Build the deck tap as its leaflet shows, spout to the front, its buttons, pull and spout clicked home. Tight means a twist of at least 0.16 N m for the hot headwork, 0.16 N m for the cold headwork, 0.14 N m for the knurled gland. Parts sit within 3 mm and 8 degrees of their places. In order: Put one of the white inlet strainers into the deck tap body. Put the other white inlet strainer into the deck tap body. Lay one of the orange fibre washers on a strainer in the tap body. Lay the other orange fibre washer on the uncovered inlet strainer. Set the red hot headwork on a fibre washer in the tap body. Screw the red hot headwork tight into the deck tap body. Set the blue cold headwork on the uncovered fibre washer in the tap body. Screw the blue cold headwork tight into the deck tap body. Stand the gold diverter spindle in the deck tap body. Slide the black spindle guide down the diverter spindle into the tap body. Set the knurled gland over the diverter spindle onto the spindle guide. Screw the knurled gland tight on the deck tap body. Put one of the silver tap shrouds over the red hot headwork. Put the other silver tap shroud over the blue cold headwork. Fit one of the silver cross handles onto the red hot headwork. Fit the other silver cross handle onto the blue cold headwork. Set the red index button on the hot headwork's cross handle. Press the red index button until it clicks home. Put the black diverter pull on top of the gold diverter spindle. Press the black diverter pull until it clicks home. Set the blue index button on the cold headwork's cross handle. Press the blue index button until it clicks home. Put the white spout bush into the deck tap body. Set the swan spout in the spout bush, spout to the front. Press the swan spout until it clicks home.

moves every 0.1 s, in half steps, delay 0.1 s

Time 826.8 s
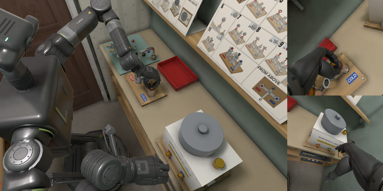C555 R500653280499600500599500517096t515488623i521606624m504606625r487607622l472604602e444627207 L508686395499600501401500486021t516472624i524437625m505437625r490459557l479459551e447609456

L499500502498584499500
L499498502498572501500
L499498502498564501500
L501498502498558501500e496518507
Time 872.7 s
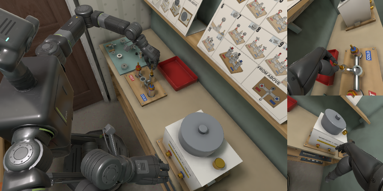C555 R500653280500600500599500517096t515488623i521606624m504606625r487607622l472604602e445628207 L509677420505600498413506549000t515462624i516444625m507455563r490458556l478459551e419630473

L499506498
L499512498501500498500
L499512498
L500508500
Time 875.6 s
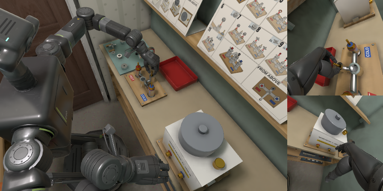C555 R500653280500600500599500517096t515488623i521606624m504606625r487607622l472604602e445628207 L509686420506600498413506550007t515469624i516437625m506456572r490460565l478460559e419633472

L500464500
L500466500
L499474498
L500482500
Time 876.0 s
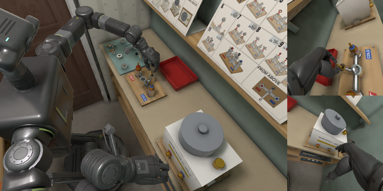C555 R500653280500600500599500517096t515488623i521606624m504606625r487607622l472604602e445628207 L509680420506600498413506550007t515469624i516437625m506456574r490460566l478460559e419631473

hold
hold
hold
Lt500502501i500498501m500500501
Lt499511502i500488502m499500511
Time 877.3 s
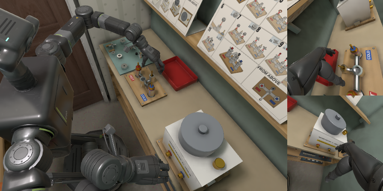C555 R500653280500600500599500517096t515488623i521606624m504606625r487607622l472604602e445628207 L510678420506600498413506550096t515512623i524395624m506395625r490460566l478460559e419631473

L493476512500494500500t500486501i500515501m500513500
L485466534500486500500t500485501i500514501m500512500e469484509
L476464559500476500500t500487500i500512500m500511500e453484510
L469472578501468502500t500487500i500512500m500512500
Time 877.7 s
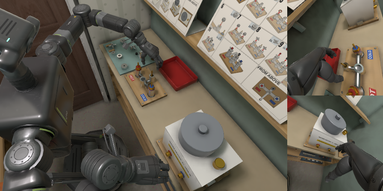C555 R500653280499600500599500517096t515488623i521606624m504606625r487607622l472604602e445628207 L508674424506600499410506544073t515497624i524410626m506408625r490460566l478460559e416629473

L467480583501464502500t500486500i500511500m500512500
L468494581501462504500t500488500i500512500m500512500
L473496575501462502500t500490500i500512500m500512500
L474500573501462502500t500492500i500506500m500510500
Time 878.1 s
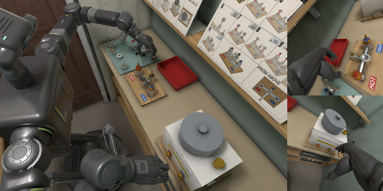C555 R500653280500600500599500517096t515488623i521606624m504606625r487607622l472604602e444627207 L501670441505600500402505520041t515481624i524426626m506424625r490460566l478460559e404628475

L473504571499462502500t500498500i500504500m500505500
L475506568499462502500t500497500m500503500
L475510568501462504500t500498499i500503499
L475516568501462504500t500499500i500501500
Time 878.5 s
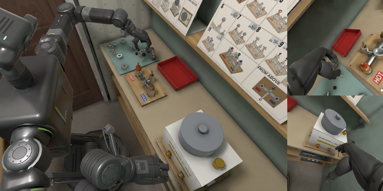C555 R500652280500600500599500517096t515488623i521606624m504606625r487607622l472604602e444627207 L495671455503600500400504493029t515476624i524431626m506432625r490460566l478460559e395628476

L475520570499462502500t500499500
L475526570499462502500
L473532571501462502500
L473544571501462502500
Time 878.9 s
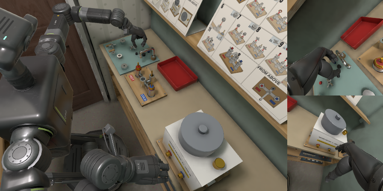C555 R500652280500600500599500517096t515488623i521606624m504606625r487607622l472604602e444627207 L490676470501600500406501466027t515474624i524432626m506432625r490460566l478460559e389628475

L473558571499464502500
L478566559499470502500
L486568542500480500500
L492560523500490500500
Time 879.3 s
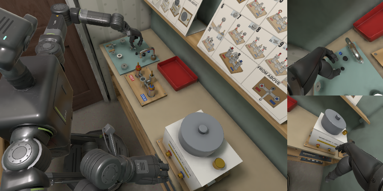C555 R500652280500600500599500517096t515488623i521606624m504606625r487607622l472604602e444627207 L485688483500600499416500445027t515474624i524432626m506432625r490460566l478460559e386628475

L497546509
L501526502
L499512498
L499502498
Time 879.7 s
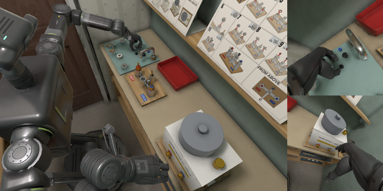C555 R500652280500600500599500517096t515488623i521606624m504606625r487607622l472604602e444627207 L484697485500600499418500443027t515474624i524432626m506432625r490460566l478460559e387629475

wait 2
L502498499
L502500499
L502514499
L502528499
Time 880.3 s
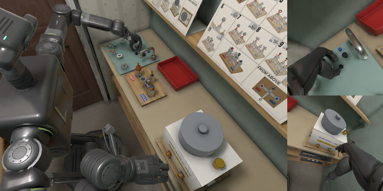C555 R500652280500600500599500517096t515488623i521606624m504606625r487607622l472604602e444627207 L484697485500600500418500443027t515474624i524432626m506432625r490460566l478460559e387629475

L502534499
L502530499t500498500i500503500m500502500
L500526500t500496500i500506500m500505500
L500516500t500496500
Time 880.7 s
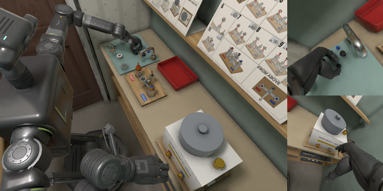C555 R500652280500600500599500517096t515488623i521606624m504606625r487607622l472604602e444627207 L484704485500600499418500443025t515473624i524434626m506433625r490460566l478460559e389630475

L500508500t500496500i500506500m500505500
Lt500496500i500506500m500505500
Lt500496500i500506500m500505500
Lt500498500m500505500
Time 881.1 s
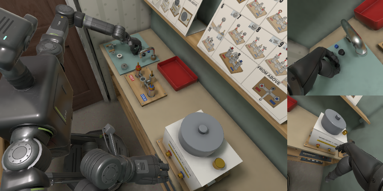C555 R500652280500600500599500517096t515488623i521606624m504606625r487607622l472604602e444627207 L484706485500600499418500443014t515469624i524440626m506439625r490460566l478460559e389630475

Lt500501500i500501499m500503500
Lt500495499i499504499m500501499
Lt501489497i499505498m500502498r500500497l501500498
hold
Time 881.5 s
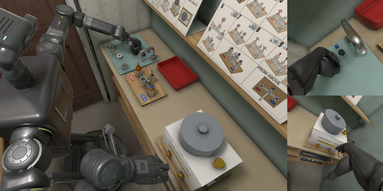C555 R500652280500600500599500517096t515488623i521606624m504606625r487607622l472604602e444627207 L484706485500600500418500443012t515470625i524443626m506442626r490460566l478460559e389630475

Li499505498m500504498r500500497l501500497
Lr500500497
Lr500500497l500500498
Lr500500497l500500498
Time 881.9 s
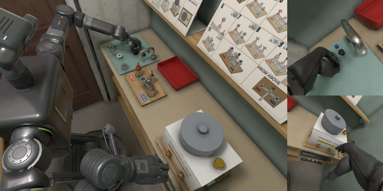C555 R500652280500600500599500517096t515488623i521606624m504606625r487607622l472604602e444627207 L484706485500600500418500443010t515467624i524443626m506442625r490460562l479460556e389630475

hold
Lr500499497l500499498
L501498498
Ll500499498
Lr499499498l500499498
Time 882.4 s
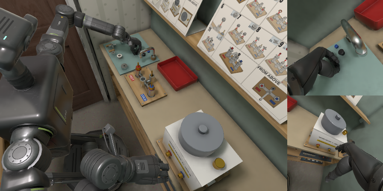C555 R500652280500600500599500517096t515488623i521606624m504606625r487607622l472604602e444627207 L484706485500600500418500443010t515467624i524443626m507442625r490459558l479459552e389630475

hold
hold
L501494498r500498499
L501486498
L502470499
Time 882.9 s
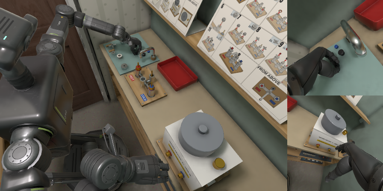C555 R500652280500600500599500517096t515488623i521606624m504606625r487607622l472604602e444627207 L484705485500600499418500443010t515467624i524443626m507442625r490457556l478458551e389630475

L501456498
L505432488
L508414477
L514408458
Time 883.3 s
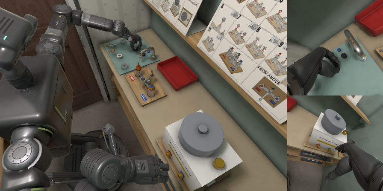C555 R500652280500600500599500517096t515488623i521606624m504606625r487607622l472604602e444627207 L485695483500600500418500443010t515467624i524443626m507442625r490457556l478458551e388629475

L522412441t502490497i499506498m499505498
L529424424t502489497
L533436415t502488497i498507498m500506498
L537448407
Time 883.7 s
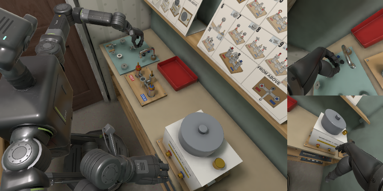C555 R500652280500600500599500517096t515488623i521606624m504606625r487607622l472604602e444627207 L489678471500600500418500443009t516467624i524443625m506442625r490457556l478458551e390629475

L540458404t501489497
L541468400i499506498e586496493
L540476396t500491497i500504498
L540484396t500489496
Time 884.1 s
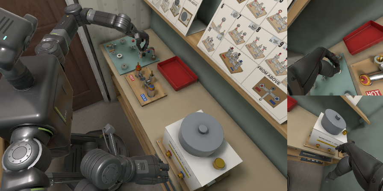C555 R500652280500600500599500517096t515488623i521606624m504606625r487607622l472604602e444627207 L499669449500600500418500443008t516467624i524445625m507442625r490457556l478458551e409629475

L539494394i499504499
L538502399m499507497
L536510404t501491498m499506497e592502464
L530522418t501490498m499507497e576504467
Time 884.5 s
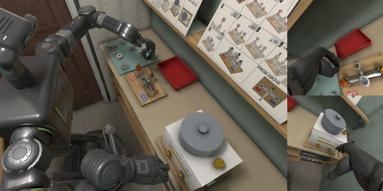C555 R500653280500600500599500517096t515488623i521606624m504606625r487607622l472604602e444627207 L506669430500600500418500443008t516466624i524445626m506441626r490457556l478458551e424630471

L523528437t500491498m500506497e560508469
L512532465500500500500t500493498i499502499m500505498
L504528486
L499518498
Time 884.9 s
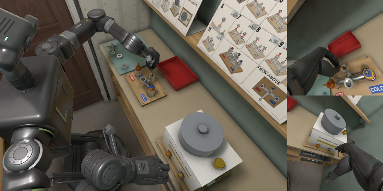C555 R500653280499600500599501517096t515488623i521606624m504606625r487607622l472604602e444627207 L510675419500600500418500443009t516467624i524445625m506442625r490457556l478458551e437631465

hold
hold
hold
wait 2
L499498502
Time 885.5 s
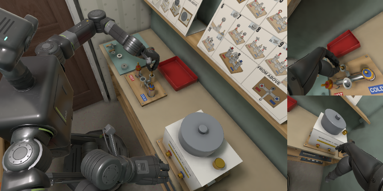C555 R500653280500600500599500517096t515488623i521606624m504606625r487607622l472604602e444627207 L510677419500600500418500443008t516467624i523445625m506442625r490457556l478458551e437632465

hold
L499498502
hold
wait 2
L496506501
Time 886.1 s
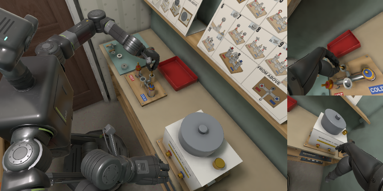C555 R500653280499600500599500517096t515488623i521606624m504606625r487607622l472604602e444627207 L510677419500600500418500443008t516466624i523445625m506441625r490457556l478458551e437632465

L496510501t499492498i500501500
L496512501
L498510501
L498508501
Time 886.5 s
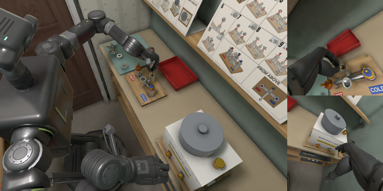C555 R500653280500600500599500517096t515488623i521606624m504606625r487607622l472604602e444627207 L509679419500600500418500443008t515466624i524444626m506441626r490457556l478458551e436633465

L500504500
L501502502
hold
hold
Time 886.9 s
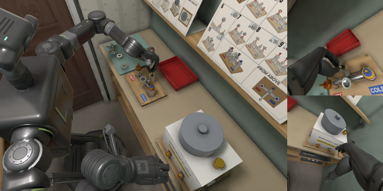C555 R500653280500600500599500517096t515488623i521606624m504606625r487607622l472604602e444627207 L510680419500600500418500443009t515466624i524444626m506441626r490457556l478458551e436634465

L498498501
hold
L498506501
L500520500
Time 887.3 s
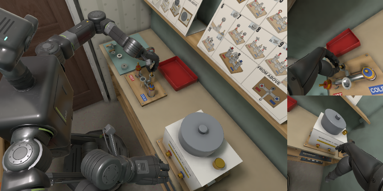C555 R500653280500600500599500517096t515488623i521606624m504606625r487607622l472604602e444627207 L510680419500600500418500443009t515467624i524443626m506441626r490457556l478458551e436634465

L498532501t500493498i499504499m500506497
L498538501
L498534501
L500526500
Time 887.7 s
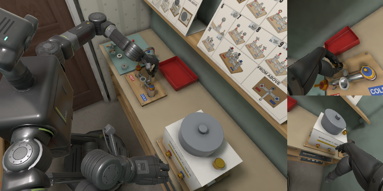C555 R500653280499600500599500517096t515488623i521606624m504606625r487607622l472604602e444627207 L509687419500600500418500443010t515467625i524444626m506442625r490457556l478458551e436636465

L500514500t500496499i500502499m500503499
Lt500499500i500499500m500500501
L498502501500502500500t500501500m500499500
Lt500501500i500498500m500498500
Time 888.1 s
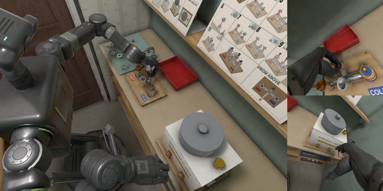C555 R500653280500600500599500517096t515488623i521606624m504606625r487607622l472604602e444627207 L510689419500600500417500444011t515468625i524443626m506441626r490457556l478458551e436638465

Lt500502499i500497500m500498499
Lt500503500i500496500m500497500
Lt500505500i500489500m500494500r500502504l500500502
Lt500503500i500488500m500495500r500501503l500501503
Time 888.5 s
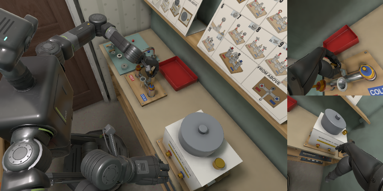C555 R500653280500600500599500517096t515488623i521606624m504606625r487607622l472604602e444627207 L510689419500600500417500444016t514471624i524442625m506438625r490457556l478458551e436638465

Lt501500500i500489500r500502507l501503504
Li500498500r500500504l501502505
Li500503500r500500504l500500503
Li500504500r500500502l500500503
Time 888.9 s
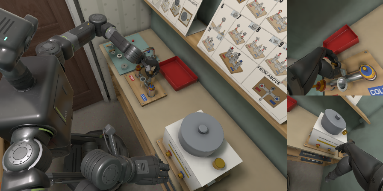C555 R500653280500600500599500517096t515488623i521606624m504606625r487607622l472604602e444627207 L509689419500600500417500444024t515472624i524431625m506435625r490459563l479461557e436638465

Lm500498501r500500502
hold
Lm501498501r500501501l500500501
L498498501t500497500i500502500m500501501r500501501
Lt500495500i500505500m500504501r500501501
Lt500495500m500505500
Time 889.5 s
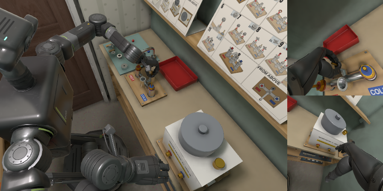C555 R500653280500600500599500517096t515488623i521606624m504606625r487607622l472604602e444627207 L509689419500600500417500444020t515470624i524435625m506435625r490460566l478461559e435638465

Lt500495500i500505500m500506500
Lt500495500i500505500m500506500
Lt499500500i500505500m500501500
Lt500496499i499501500m500502499
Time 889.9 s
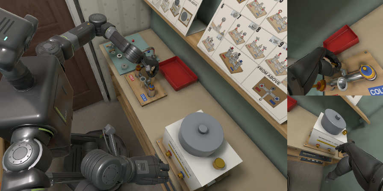C555 R500653280500600500599500517096t515488623i521606624m504606625r487607622l472604602e444627207 L509689419500600500417500444012t515467625i524441626m506440626r490460566l478461559e435638465

Lt501491497i499502499m500503498r500500499l501500499
Lt501486496i499503498m500505498r500500497l501500497
Lt501487496i499505498m500506498
Lr500500497l501500497
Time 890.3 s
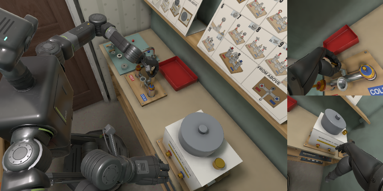C555 R500653280500600500599500517096t515488623i521606624m504606625r487607622l472604602e444627207 L509689419500600500417500444010t515465624i524440625m507440625r490460563l479461557e435638465

Lm499506497r500500497
Lr500500497l501499498
Li499506498r500500497l500500498
hold
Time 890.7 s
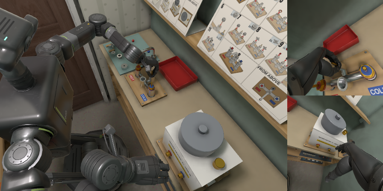C555 R500653280500600500599500517096t515488623i521606624m504606625r487607622l472604602e444627207 L509689419500600500417500444010t516465624i524440625m506441625r490460560l479460555e435638465

Lm500505498r500499497l500500498
hold
L502500499
Lr499499499l500499499
hold
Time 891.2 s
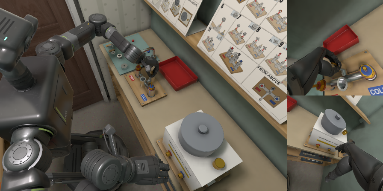C555 R500653280500600500599500517096t515488623i521606624m504606625r487607622l472604602e444627207 L510689419500600500417500444010t515465624i524441625m506441625r490459557l479460552e436638465

L501500502
Lr500499499l500499499
L500500500
L500502500
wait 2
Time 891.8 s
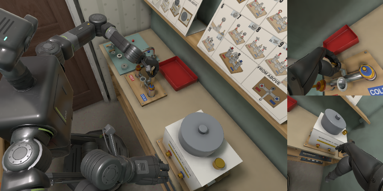C555 R500653280500600500599500517096t515488623i521606624m504606625r487607622l472604602e444627207 L510689419500600500417500444010t515465624i524441625m506441625r490458556l478459551e436638465

hold
hold
L501504502
hold
hold
L500502500
L498500501
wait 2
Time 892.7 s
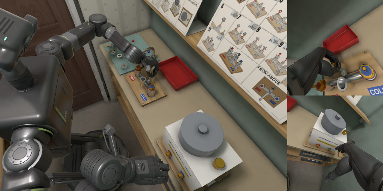C555 R500653280499600500599500517096t515488623i521606624m504606625r487607622l472604602e444627207 L510689419500600500417500444010t515465624i524441625m506441625r490458556l478459551e436638465

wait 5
L498502501
hold
hold
hold
L499500502
L499498502
hold
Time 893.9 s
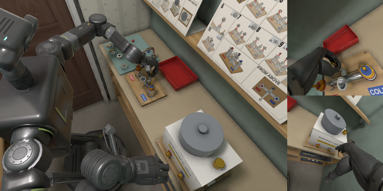C555 R500653280500600500599500517096t515488623i521606624m504606625r487607622l472604602e444627207 L509689419500600500417500444010t515465624i524441625m506441625r490458556l478459551e436638465

hold
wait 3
L498500501
L498502501t501492498i499505499m500503499r500499500
Lt500497499i500502499m500501499
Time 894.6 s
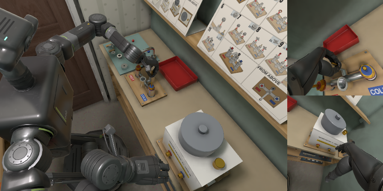C555 R500653280500600500599500517096t515488623i521606624m504606625r487607622l472604602e444627207 L509689419500600500417500444010t515465624i524441625m506441625r490458556l478459551e435638465

L500502500500502500500t500501500i500499500m500499500r500501500
Lt500501500i500498500m500499500r500501500
Lt500501500i500497500m500498500
Lt500502500i500496500m500497500
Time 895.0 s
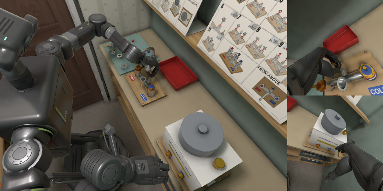C555 R500653280500600500599500517096t515488623i521606624m504606625r487607622l472604602e444627207 L509689419500600500417500445013t515468625i524440625m506440625r490458556l478459551e435638465

Lt500505499i500494500m500494500r500500501l500501501
Lt500504500i500493501r500502503l501502503
Li500494501m500495501r500501506l501501505
Li500499500m501496501r500501504l500501503
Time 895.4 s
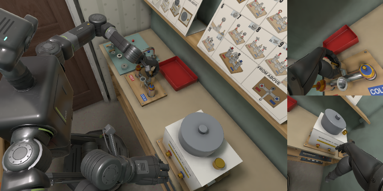C555 R500653280500600500599500517096t515488623i521606624m504606625r487607622l472604602e444627207 L509690419500600500417500445022t515472624i524433625m506436624r490460558l479460553e435638465

Lm501496501l500500502
Li500502500r500500502l500500502
Lm500497501
Lr500500502l500500502
L498490501m500497502r500500502l500500502e502488499
L498470501m500498502r500500502
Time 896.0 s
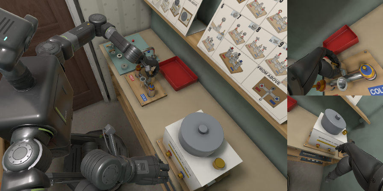C555 R500653280500600500599500517096t515488623i521606624m504606625r487607622l472604602e444627207 L509689419500600500417500445024t515472625i524434625m506433625r490460563l478461557e435638465

L495446504t500505500i500494500m500495500r500500502l501500501
L490424509t500508500i500491500m500495499l501500501
L471426528i500493500
L447446554
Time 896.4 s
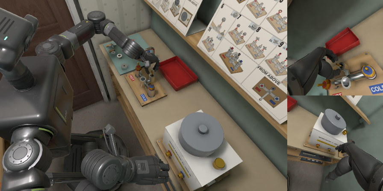C555 R500653280499600500599500517096t515488623i521606624m504606625r487607622l472604602e444627207 L509680420500600500417500445033t515477625i524429625m506428626r490460566l479461559e434633466

L430470571
L422482580
L420490581
L421496578
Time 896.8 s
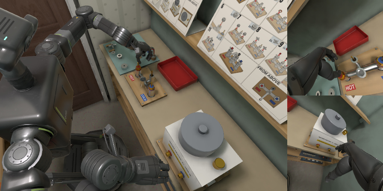C555 R500653280499600500599500517096t515488623i521606624m504606625r487607622l472604602e444627207 L496672433501600500417500445039t515480625i524426625m507426625r490460566l479461559e417630473

L421500578501498502500
L423504578
L423506578
L423510578
